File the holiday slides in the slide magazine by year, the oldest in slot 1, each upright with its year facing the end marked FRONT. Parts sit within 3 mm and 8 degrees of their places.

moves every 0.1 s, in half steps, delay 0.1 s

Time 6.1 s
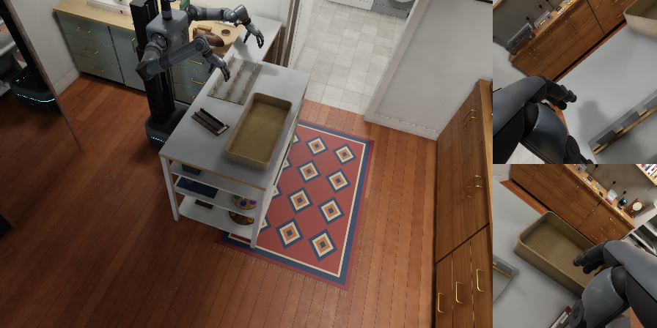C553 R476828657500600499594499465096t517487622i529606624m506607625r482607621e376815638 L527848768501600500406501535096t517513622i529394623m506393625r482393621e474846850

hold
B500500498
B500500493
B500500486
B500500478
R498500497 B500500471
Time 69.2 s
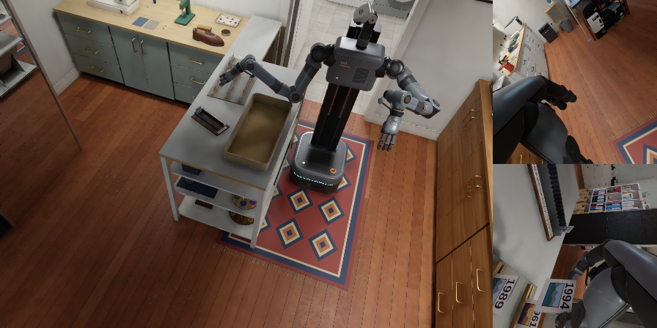C553 R478866685441571538442495419030t517513624i526576625m506544571r487541562e594869666 L691825540500600499528501596096t517513622i529394623m506393625r482393621e769824599

R437500412504508500500
R439500412504508500500
R439502412502510500500
R439502412502510500500
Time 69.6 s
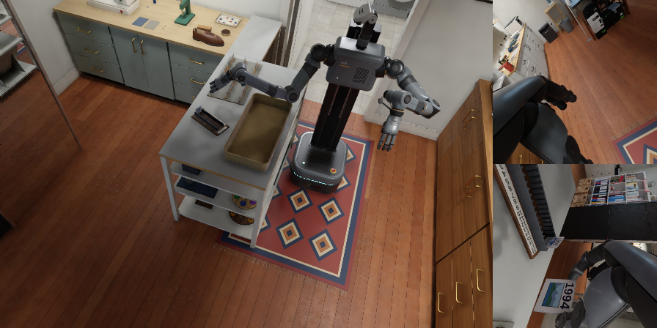C553 R465865666444570544436498423030t517513624i526576625m506544571r487541562e586862658 L691825540500600499528501596096t517513622i529394623m506393625r482393621e769824599

R439502414502508500500e453442469
R443504419502508500500
R448510429502508500500
R460522448500506500500
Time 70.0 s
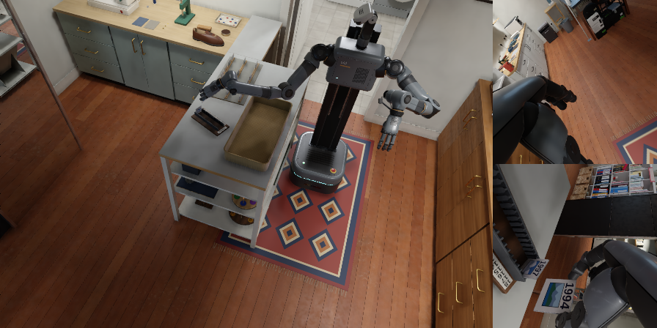C553 R452865648448570549431500428030t517513624i526576625m506544571r487541562e576850652 L691825540500600499528501596096t517513622i529394623m506393625r482393621e769824599

R474534466
R488530485
R498514496
hold
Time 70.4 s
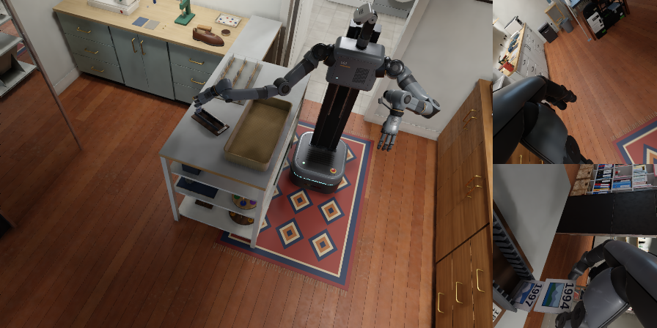C553 R446869640450570551429500430030t517513624i526576625m506544571r487541562e571843652 L691825540500600499528501596096t517513622i529394623m506393625r482393621e769824599

hold
R500518502502502498500
R498532502502504496500
R498536502
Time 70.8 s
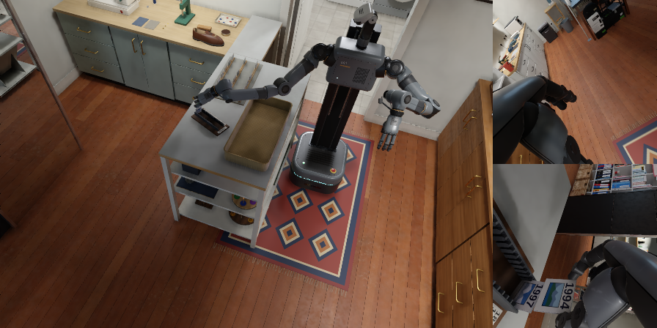C553 R446870640450570551429501430030t517513624i526576625m506544571r487541562e571843652 L691825540500600499528501596096t517513622i529394623m506393625r482393621e769824599

R498532502
R500526500500500500500
R502516500
R500510498498500502500
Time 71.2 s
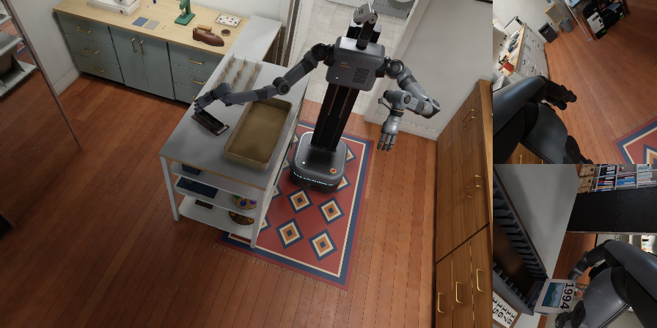C553 R446877640452570552428502431030t517513624i526576625m506544571r487541562e570844654 L691825540500600499528501596096t517513622i529394623m506393625r482393621e769824599

R500506498496500502500
R502506500492500505500
R505508506489500509500
R505514508489500509500
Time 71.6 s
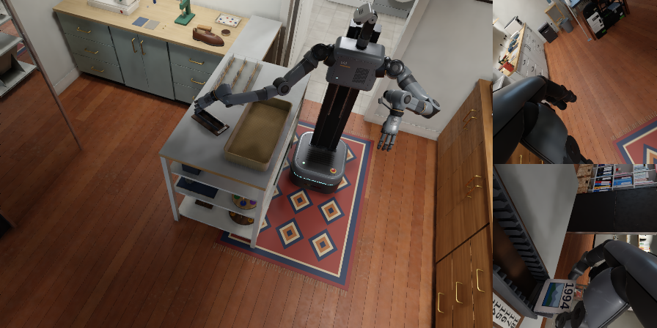C553 R446878640450571550428498431030t517513624i526576625m506544571r487541562e571845654 L691825540500600499528501596096t517513622i529394623m506393625r482393621e769824599

R505516506491500509500
R502520504495500507500
R502522502496500504500
R500518502
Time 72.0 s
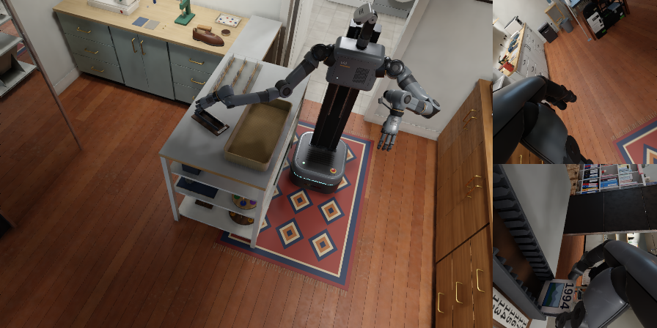C553 R446881641446571545428489431030t517513624i526576625m506544571r487541562e574850655 L691825540500600499528501596096t517513622i529394623m506393625r482393621e769824599

R500514502
hold
hold
hold
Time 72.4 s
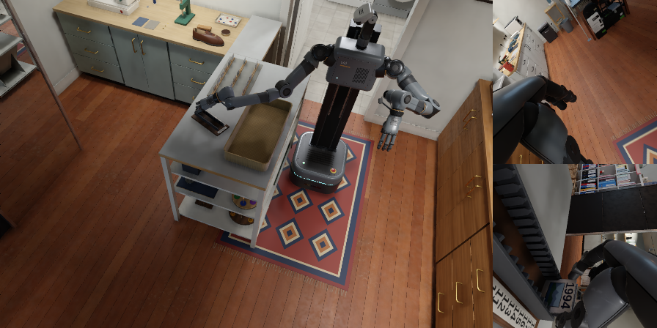C553 R446884641445570545428488431030t517514624i526576625m506544571r487541562e575851656 L691825540500600499528501596096t517513622i529394623m506393625r482393621e769824599

Rt500502500i500498500
Rt500499500i500499500
Ri500501500
Rt500498500i500502500
Rt500497500i500502500
Rt500497500i500503500
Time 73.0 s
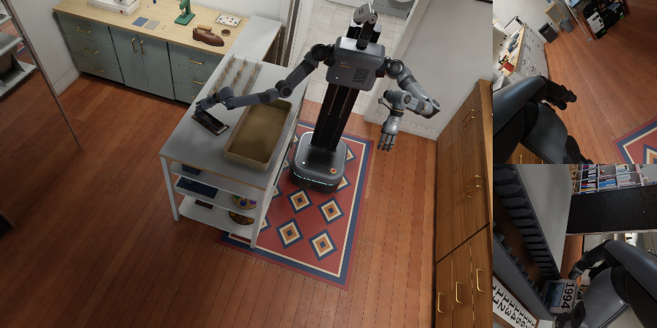C553 R447884641445570545428488431032t517513624i526578625m506544571r487541562e575851656 L691825540500600499528501596096t517513622i529394623m506393625r482393621e769824599

Rt500499500i500503500m500500501r500500501
Ri500503500m500500502r500499502
Rm500500503r500499503
Rm500500503r500499503
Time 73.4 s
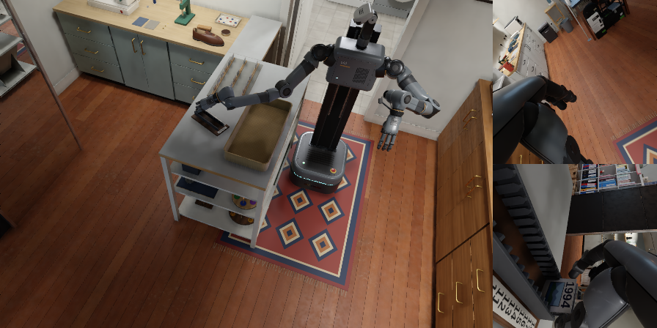C553 R447884641445570545428488431035t517510624i527581625m506544571r487541563e575851656 L691825540500600499528501596096t517513622i529394623m506393625r482393621e769824599

Rr500500502
hold
hold
R500498500 L500498500
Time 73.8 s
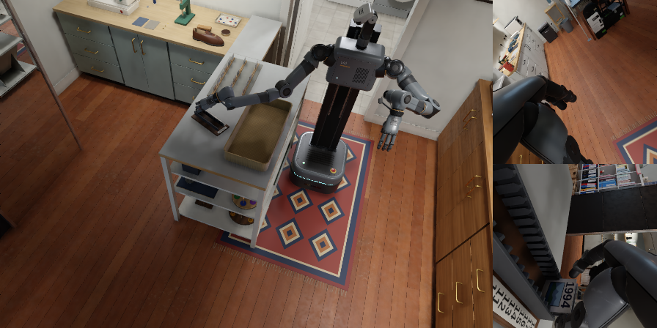C553 R447884641445570545428488431036t517511624i527582625m506544574r487540566e575851656 L691825540500600499528501596096t517513622i529394623m506393625r482393621e769824599

R500486500e499480494 L500486500e500480498
R500470498e499462494 L500470500e500464500
R500456500e500454496 L502456502e500454498
R500448502e500456496 L502448502e495452494
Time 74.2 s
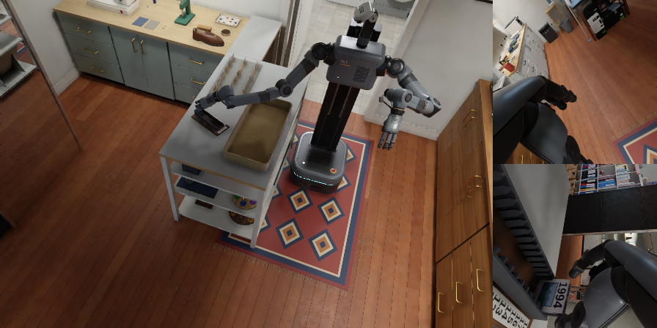C553 R446880641445571545428488431036t517511624i527582625m506544574r487540566e575847655 L691821540500600499528501596096t517513622i529394623m506393625r482393621e769820599

R500454500e500458498 L500454500e498454496
R500460498e500458498 L500460500e498456498
R500464500e500458500 L500464500e500458500
R500464500e500456500 L500464500e500458500
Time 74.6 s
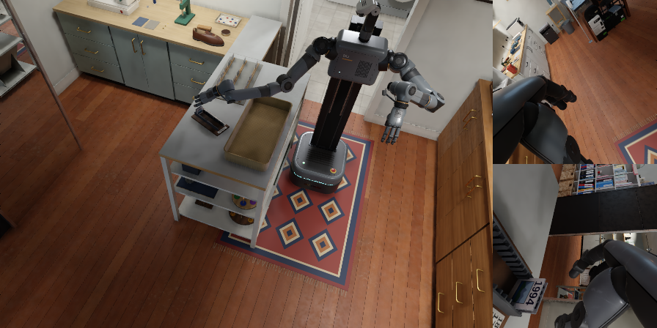C553 R446869641445571545428488431036t517511624i527582625m506544574r487540566e575838655 L691810540500600499528501596096t517513622i529394623m506393625r482393621e769810599

R500476500e500458502 L500474500e502462502
R500490500
hold
hold
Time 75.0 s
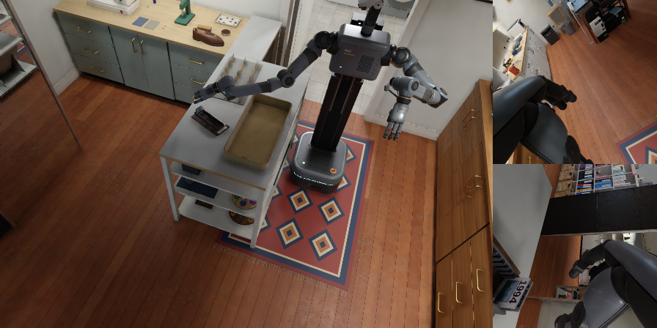C553 R447864641445571545428488431036t517511624i527582625m506544574r487540566e575830655 L691804540500600499528501596096t517513622i529394623m506393625r482393621e769803599

hold
R500500500
R503500506
R509504525500498500500
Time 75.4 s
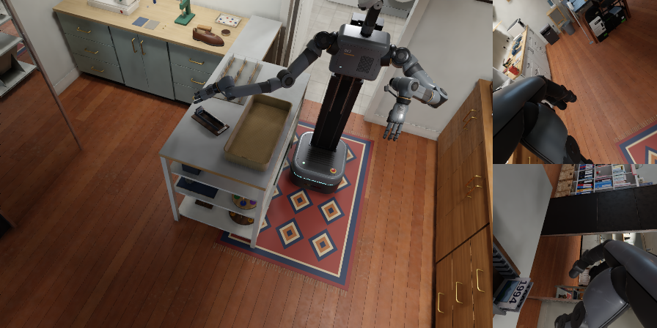C553 R446864641445570545428488431036t517511624i527582625m506544574r487540566e575831655 L691805540500600499528501596096t517513622i529394623m506393625r482393621e769804599

R517508551500496500500
R524512576500492500500
R530514595500488498500
R533512603500488498500
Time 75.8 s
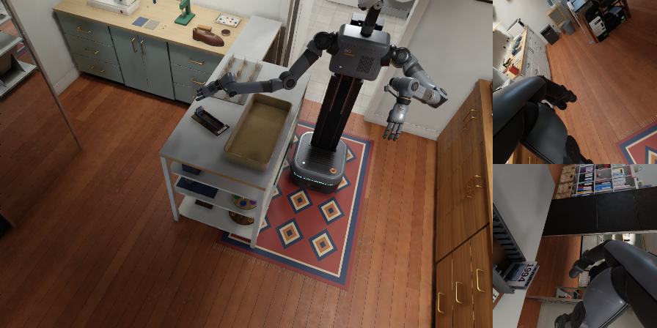C553 R450865651444570543431488429036t517511624i527582625m506544574r487540566e579837659 L691805540500600499528501596096t517513622i529394623m506393625r482393621e769804599

R535512603500488500500
R535514603500488500500
R535514603500488500500e528532578
R533512605498488500500e526524578
